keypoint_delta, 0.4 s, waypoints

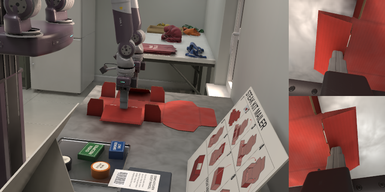R -51 458 1225, 0 100 0, -12 0 -99, 0. L -18 459 1501, 0 100 0, -11 0 -99, 0. Base. Camera 526, 2 32 95, 100 -6 0

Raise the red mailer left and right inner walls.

R498443503502500505501500496 L496443497501501495502501504 B500500500
